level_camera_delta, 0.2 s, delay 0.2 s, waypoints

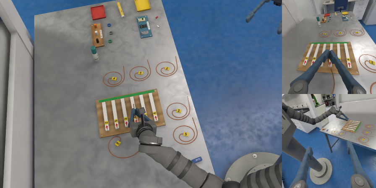R 432 1040 966, -52 43 -74, -80 6 60, 124. L -121 1222 672, -28 50 82, 95 25 17, 0. Camera 1326, -7 85 53, 100 8 0

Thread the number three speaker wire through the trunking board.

L490550470500500501500
